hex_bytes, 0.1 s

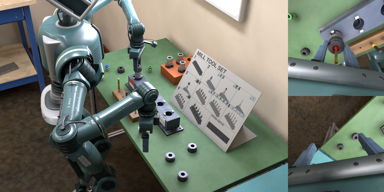R 10 984 1016, 0 100 -1, 8 1 100, 110. L -34 1052 1602, 0 100 0, -27 0 -96, 41. Base. Camera 2014, 0 61 79, 100 0 0

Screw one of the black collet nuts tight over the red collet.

8008008008008008000007FD7FD8018057FFA92B95800800800
